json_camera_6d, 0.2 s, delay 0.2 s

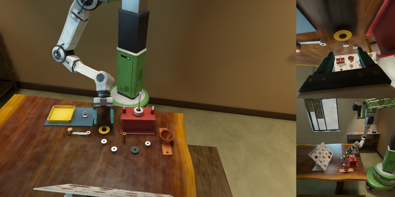R -228 119 990, 4 99 -11, 98 -2 20, 72. Base. Camera 800, 11 -78 -61
{"arm": {"position": [-0.228, 0.119, 0.990], "rotation": [-0.192, 0.117, 0.974, 0.981, -0.018, 0.195], "gripper": 0.072}, "base": [0.000, 0.000, 0.000]}

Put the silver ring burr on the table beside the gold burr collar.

{"arm": {"position": [-0.203, 0.041, 0.944], "rotation": [-0.194, 0.116, 0.974, 0.980, -0.016, 0.197], "gripper": 0.069}, "base": [0.000, 0.000, 0.000]}
